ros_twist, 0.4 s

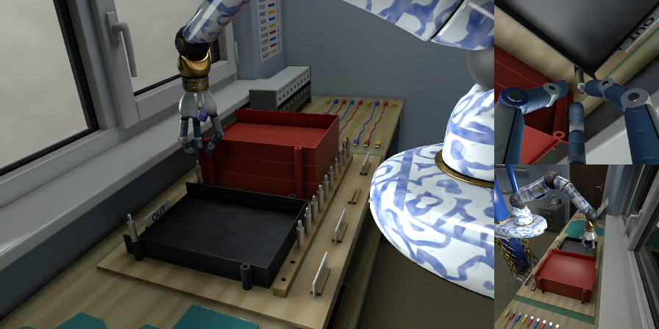R 653 -96 159, 7 1 -100, 98 16 7, 23, tips 0 -19 146, 17 10 147, -17 10 147. Base. Camera 152 642 519, 41 -81 -42, -90 -42 -8

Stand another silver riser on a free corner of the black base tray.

twist: {linear: {x: -0.214, y: 0.095, z: -0.021}, angular: {x: 0.01, y: -0.01, z: -0.11}}
gripper: {position: 0.022}
thumb: {thumb_x: 0.000, thumb_y: 0.000, thumb_z: 0.000}
index: {index_x: 0.000, index_y: 0.000, index_z: 0.000}
middle: {middle_x: 0.000, middle_y: 0.000, middle_z: 0.000}
cmd_vel: {linear: {x: 0.000, y: 0.000}, angular: {z: 0.000}}
